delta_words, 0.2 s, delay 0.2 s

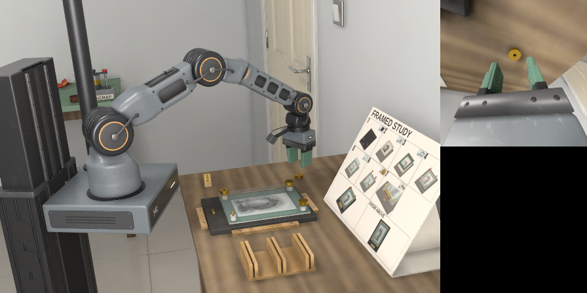R 201 648 1671, 0 100 0, -63 0 78, 46. Base. Camera 711, -3 33 94, 100 8 0

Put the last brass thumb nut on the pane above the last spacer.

R left 2 down 34 away 1 B500500500
